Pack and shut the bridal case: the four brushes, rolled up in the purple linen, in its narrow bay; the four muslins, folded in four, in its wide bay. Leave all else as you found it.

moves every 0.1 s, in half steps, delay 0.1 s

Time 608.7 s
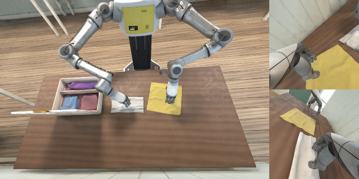C564 R459740342501600500594499465047t513520634i525582635m506583635r489583631e371674407 L542733346499600500512500599042t514478634i525420635m507420636r489419631e621668417

R518506504500470500500t500499500i500501500m500501500r500501500 L545502508t500499500i500501500m500500499r500501500
R517508506500472500500t499497500i500503500m500503500r500503500 L545502508500502500500t500503500i500497500m500497500r500497500
R515510506500472502500t499495500i500505500m500504500r500505500 L545502510500504500500t500500499i500501500m500501500r500501500
R514518504500472502500m500504500 L543502510500504500500t499503500i500497500m500497500r500497500
R514528502500474500500 L543504508500504500500t500500499i499500500m499500500r500501500
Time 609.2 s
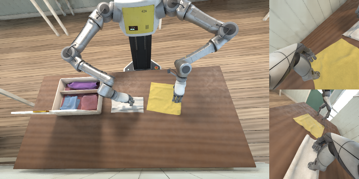C564 R463742343501600500599499490055t513515634i525587635m507587635r489587631e376675403 L553733348500600500515500599044t514479634i525419636m507419635r489418631e627665424

R510532503500482500500 L539502507t499503500i500497500m500497500r500497500
R504532503500490500500 L531502506t499504500i500497500m500497500r500496500
R500524502 L522502505500502500500r500496500
R500516502 L514500504i500498500
R500508500 L506500503
